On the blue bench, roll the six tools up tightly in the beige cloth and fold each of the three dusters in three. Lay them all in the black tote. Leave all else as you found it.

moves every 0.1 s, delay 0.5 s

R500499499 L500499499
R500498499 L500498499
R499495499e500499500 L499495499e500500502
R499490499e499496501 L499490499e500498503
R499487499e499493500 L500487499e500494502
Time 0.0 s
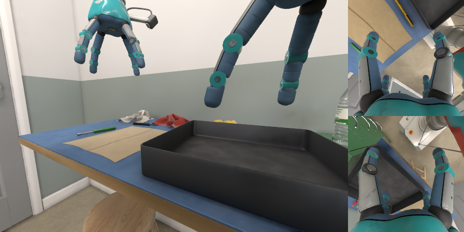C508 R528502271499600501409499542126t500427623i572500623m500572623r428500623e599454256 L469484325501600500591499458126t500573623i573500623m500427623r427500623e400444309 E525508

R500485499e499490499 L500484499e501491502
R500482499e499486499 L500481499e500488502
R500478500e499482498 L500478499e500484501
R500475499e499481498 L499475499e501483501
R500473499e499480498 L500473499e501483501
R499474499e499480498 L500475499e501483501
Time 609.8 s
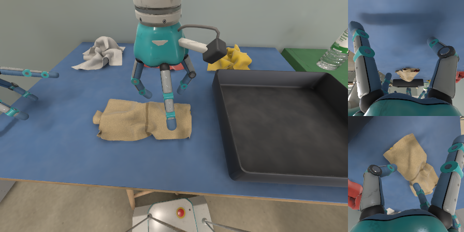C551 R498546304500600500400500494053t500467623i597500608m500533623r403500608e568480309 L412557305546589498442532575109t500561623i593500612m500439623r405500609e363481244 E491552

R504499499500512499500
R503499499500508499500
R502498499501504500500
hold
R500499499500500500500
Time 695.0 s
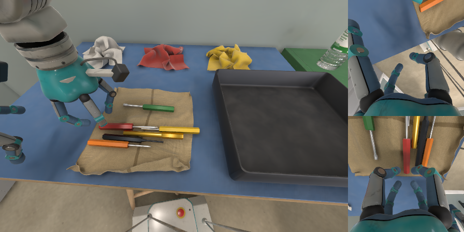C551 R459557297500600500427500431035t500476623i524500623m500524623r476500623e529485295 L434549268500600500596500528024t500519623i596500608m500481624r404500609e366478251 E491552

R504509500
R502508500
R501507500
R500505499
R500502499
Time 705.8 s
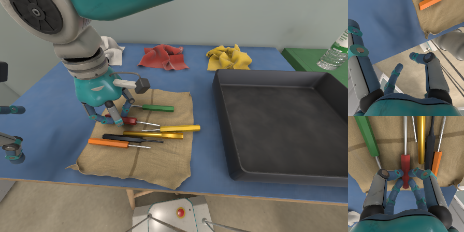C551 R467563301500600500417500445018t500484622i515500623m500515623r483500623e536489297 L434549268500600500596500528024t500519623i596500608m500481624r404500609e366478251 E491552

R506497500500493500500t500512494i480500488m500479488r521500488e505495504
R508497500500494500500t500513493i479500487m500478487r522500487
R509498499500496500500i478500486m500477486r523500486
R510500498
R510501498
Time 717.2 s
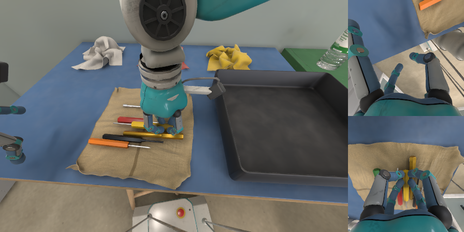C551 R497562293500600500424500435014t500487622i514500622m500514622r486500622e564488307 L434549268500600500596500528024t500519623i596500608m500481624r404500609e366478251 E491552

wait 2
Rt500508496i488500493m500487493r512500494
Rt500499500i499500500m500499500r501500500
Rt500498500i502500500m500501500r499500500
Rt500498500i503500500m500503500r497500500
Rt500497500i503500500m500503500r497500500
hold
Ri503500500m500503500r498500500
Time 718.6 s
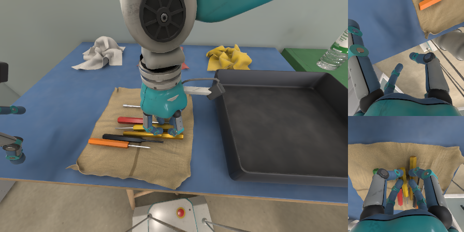C551 R497563293500600500424500435022t500482622i517500623m500517623r482500623e564488307 L434549268500600500596500528024t500519623i596500608m500481624r404500609e366478251 E491552

Rt500499500
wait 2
R502494499t500491500i509500500m500509500r491500500
R503490499500500501500t500484500i516500500m500516500r483500500
R504489499500504503500
R505489498499508504500
R505492497498511506500
R505496497498513508500
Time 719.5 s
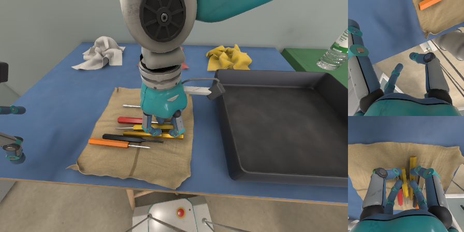C551 R497562293500600500424500435031t500478623i522500623m500522623r479500623e565488307 L434549268500600500596500528024t500519623i596500608m500481624r404500609e366478251 E491552

R505497497498515508500
R505497496498515508500
R504497496498514508500
R504498497498514509500
R505498497498515509500
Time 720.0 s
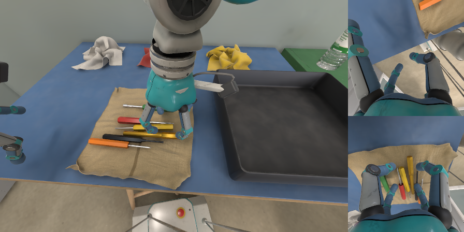C551 R500558292490600499415491448060t500463623i536500623m500536623r463500623e573488307 L434549268500600500596500528024t500519623i596500608m500481624r404500609e366478251 E491552

R504499497498515508500
R504502497497515507500
R504503497496515507500
R504504497497514507500
R502505498497512506500
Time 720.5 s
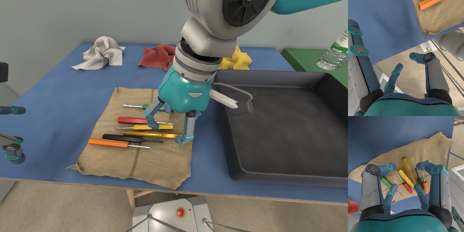C551 R502557291474597500407475474060t500463623i537500623m500537623r463500623e585493304 L434549268500600500596500528024t500519623i596500608m500481624r404500609e366478251 E491552

R501503499498509504500
R501502499499506503500
R501501499499503502500
hold
hold
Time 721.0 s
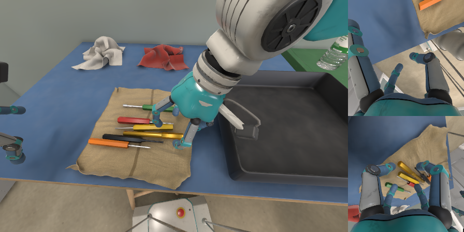C551 R503559289462592502408462501060t500463623i537500623m500537623r463500623e594500298 L434549268500600500596500528024t500519623i596500608m500481624r404500609e366478251 E491552

hold
R499500499
R499501498
R498503498
R496503498
R494502499
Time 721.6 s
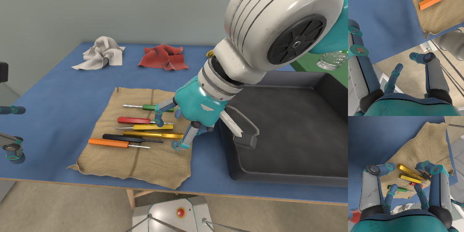C551 R503560289459591503409459507060t500463623i537500623m500537623r463500623e596502296 L434549268500600500596500528024t500519623i596500608m500481624r404500609e366478251 E491552

R493500500
R493499500
R493498500
R493498500
R493499500
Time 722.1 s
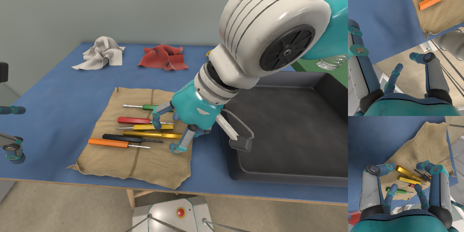C551 R501562289460591503409459507060t500463623i537500623m500537623r463500623e594504296 L434549268500600500596500528024t500519623i596500608m500481624r404500609e366478251 E491552

R493499500
R494498500
R496498499
R497499499
hold
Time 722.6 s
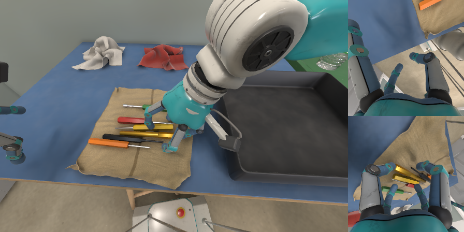C551 R497562289460591503409459507060t500463623i537500623m500537623r463500623e590505297 L434549268500600500596500528024t500519623i596500608m500481624r404500609e366478251 E491552

hold
hold
R502492500t500508500i492500500m500492500r508500500e501494503
R502486499t500512500i488500500m500488500r512500500e501490506
R495486498501496497500t500512500i488500500m500488500e490489509
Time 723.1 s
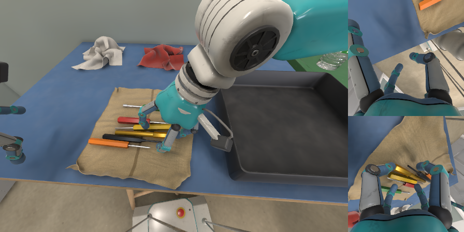C551 R495562289460591503409459507060t500463623i537500623m500537623r463500623e588505297 L434549268500600500596500528024t500519623i596500608m500481624r404500609e366478251 E491552

R487489497502491494500t500506500i495500500m500494500r506500500
R481491497503488493500t500505499i492500498m500492498r508500498
R478492497503487492500t500503500i497500500m500497500r503500500
R476492497503486492500t500501500i499500500m500499500r501500500
R476492497503486492500t500507498i490500497m500490497r509500497
R476492497503486492500t500501501i499500501m500499501r502500501
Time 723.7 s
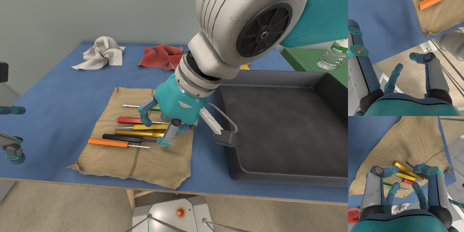C551 R494557289462592502408462503038t500475623i526500623m500526623r473500623e583500301 L434549268500600500596500528024t500519623i596500608m500481624r404500609e366478251 E491552

R476492496503486492500t500505499i493500498m500493498r507500498
R476495496502486492500t500498501i503500502m500503502r498500502
R475498497502487493500r498500501
R472502497502487493500t500497501
R471505497501487493500
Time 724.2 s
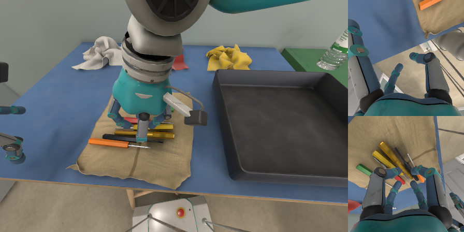C551 R481553288478597500406479474024t500481622i518500621m500518622r481500621e562493305 L434549268500600500596500528024t500519623i596500608m500481624r404500609e366478251 E491552

R472506497501487494500i501500500m500501500
R476506497501489494500
R484504498501493496500
R492501499500497499500
R498499499500499500500
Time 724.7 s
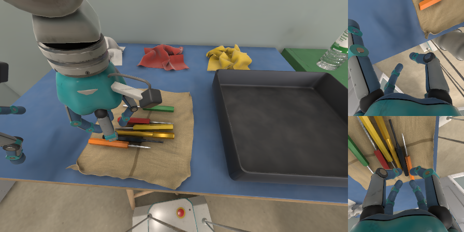C551 R468553287491600500412492452028t500479623i520500623m500520623r480500623e540488300 L434549268500600500596500528024t500519623i596500608m500481624r404500609e366478251 E491552

hold
hold
R508496500 L502498503500501498500t500504500m500496500
R517493501 L506498507500502496500t500512500m500488500
R527489502 L511498511501505494500t500517500m500482500
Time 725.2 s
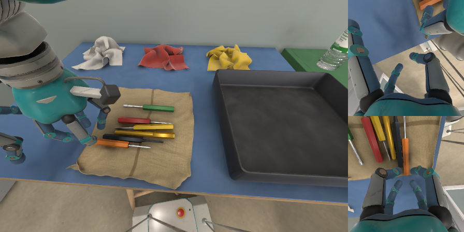C551 R459556287499600500420499440029t500479623i521500623m500521623r479500623e529487294 L434549268500600500596500528024t500519623i596500608m500481624r404500609e367478251 E491552

R534487503 L515499514501507492500
R537487503e533491518 L516499515501508490500
R537488503 L516500515501508490500
R537489503 L516501515501507490500
R538491503 L518502515501507490500
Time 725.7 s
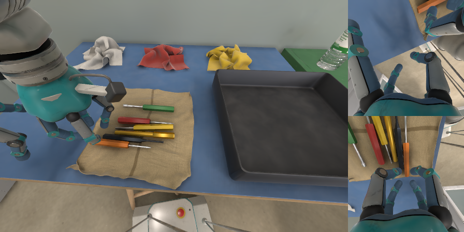C551 R464554287498600500420499440029t500479623i521500623m500521623r479500623e536487299 L436549270504600500596496526037t500526623i596500608m500475624r404500609e367478252 E491552

R538492504 L520504515501507492500
R538492504 L521507514502507493500e511510512
R538492504501500500500 L521509513502507493500e512510512
R537493504 L521510512501507493500
R534495504 L520509511501506494500
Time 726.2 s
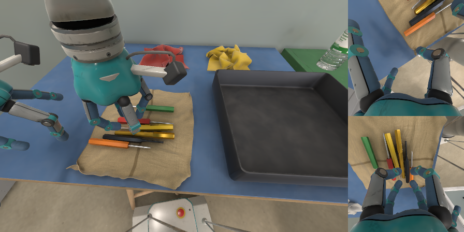C551 R486548289498600500420498441029t500479623i521500623m500521623r479500623e555483307 L447550280524597500597476510060t500537623i596500608m500463624r404500609e369480254 E491552

R531497504 L518507510501505495500
R524497504 L514505508501504495500
R517498502 L509504505501503496500
R508498500 L504502502
hold
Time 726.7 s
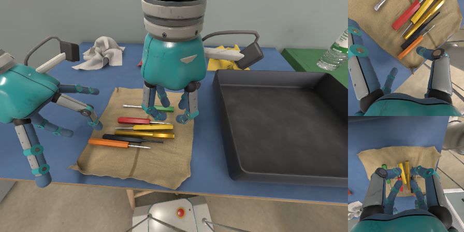C551 R505545291498600500420498441029t500479623i521500623m500521623r479500623e576479309 L457554287535594498594465498060t500537623i596500608m500463624r404500609e376486260 E491552

R500499500
R500499500
hold
hold
R502498499 L500499499
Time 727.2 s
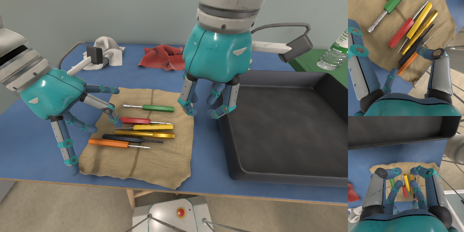C551 R514544292498600500420499441029t500479623i521500623m500521623r479500623e584478308 L463557290541591497591459492060t500537623i596500608m500463624r404500609e378489262 E491552

R504497500 L501500499
R506497500 L501502498
R508497499 L501503498
R509497499 L501503498
R509497500 L501503498
R508497500 L501503498
R508496500 L501502498
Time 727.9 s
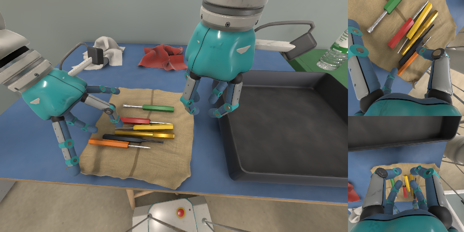C551 R516543292498600500420499441029t500479623i521500623m500521623r479500623e586477308 L463558290541591497591459492060t500537623i596500608m500463624r404500609e378489262 E491552

R509496500 L501502498
R509497499 L502502498
R508497499 L504501499
R508497500 L504499499
R509497500 L504499499
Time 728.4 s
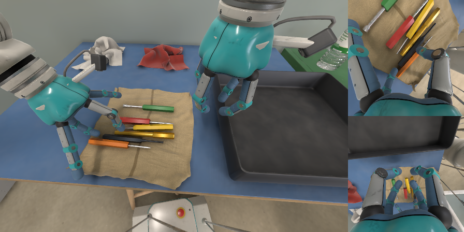C551 R521542292498600500420499441029t500479623i521500623m500521623r479500623e591476307 L464560289541591497591459492060t500537623i596500608m500463624r404500609e379491262 E491552

R509497500 L505499499
R508496500 L505498499
R508496500 L505498499
R508497500 L505499499
R509497500 L504499499
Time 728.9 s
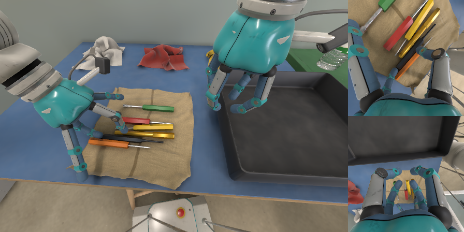C551 R525541293498600500420499441029t500479623i521500623m500521623r479500623e596475306 L465561289541591497591459493060t500537623i596500608m500463624r404500609e380492262 E491552

R509497500 L504498499
R509497500 L505498499
R508497500 L505499499
R507497500 L503499499
R505497500 L502499499
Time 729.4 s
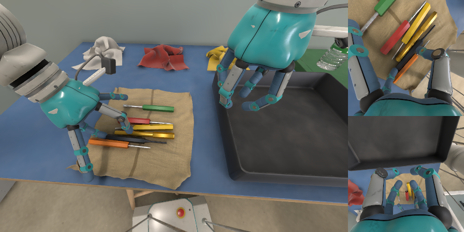C551 R530540293498600500420498441029t500479623i521500623m500521623r479500623e601473304 L468561289541591497591459493060t500537623i596500608m500463624r404500609e382493264 E491552

R503498499 L502499499
R502498499
hold
hold
hold
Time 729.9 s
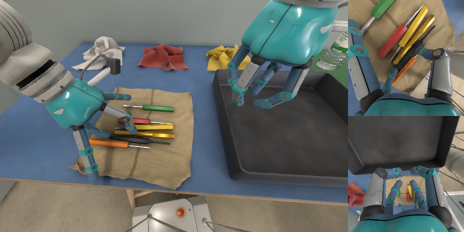C551 R534539293498600500420498441029t500479623i521500623m500521623r479500623e605471303 L470561288541591497591459493060t500537623i596500608m500463624r404500609e383494265 E491552

L499494500
L499490501500501500500
L502487504500502500500
L506487507500504500500
L511491509500506500500
L515496510500507500500
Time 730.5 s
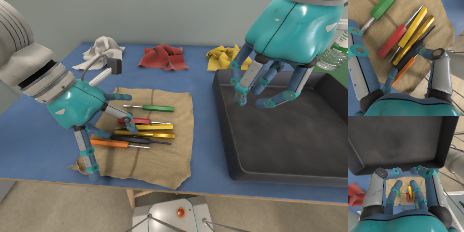C551 R534539293498600500420499441029t500479623i521500623m500521623r479500623e605471302 L470561288541591497591459493060t500537623i596500608m500463624r404500609e383493265 E491552

L517498511500507500500
L517498512500508500500
L517498512501508500500
L517498512501508500500
L517499511500507500500
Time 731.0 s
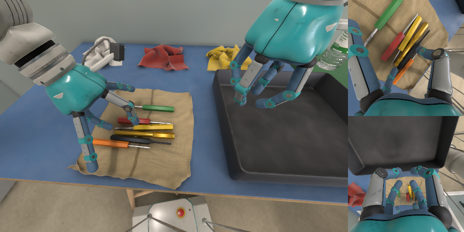C551 R534539293498600500420499441029t500479623i521500623m500521623r479500623e605471303 L473556292541591493590459486060t500537623i596500608m500463624r404500609e388491270 E491552

L516501510500507500500
L512507506
L507511503
L503511501
L502508500
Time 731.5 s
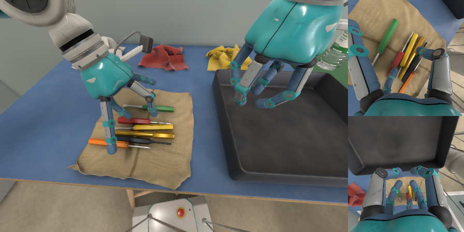C551 R534539293498600500420499441029t500479623i521500623m500521623r479500623e605471302 L483555299539591488587459472060t500537623i596500608m500463624r404500609e399491277 E491552

hold
hold
hold
hold
L500499499
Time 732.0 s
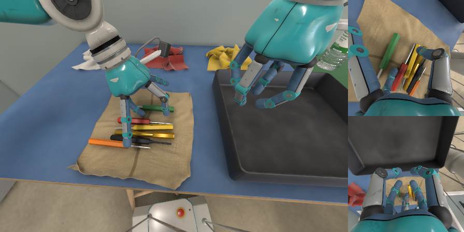C551 R534539293498600500420499441029t500479623i521500623m500521623r479500623e605471302 L487560302539591486585459468060t500537623i596500608m500463624r404500609e404495278 E491552

L500499498
L500499496
L500499496
L500498496
L500498496
L500499496
L500499496
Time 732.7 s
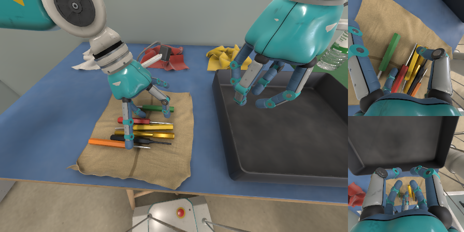C551 R534539293498600500420499441029t500479623i521500623m500521623r479500623e605471302 L488561301539591486585459468060t500537623i596500608m500463624r404500609e404495278 E491552

hold
L500499498
L500499498
hold
hold
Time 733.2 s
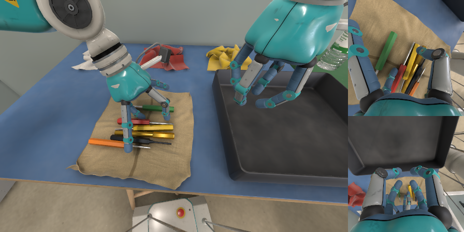C551 R534539293498600500420499441029t500479623i521500623m500521623r479500623e605471302 L488561299539591486585459468060t500537623i596500608m500463624r404500609e403495277 E491552

Lm500501499
R499499499 L500497500t500496500m500505500
R491500499 L499488501t500488500m500512500
R482500498500499499500 L496479502500500501500t500488500m500512500
R471501497 L484479500500496503500t500487500m500513500
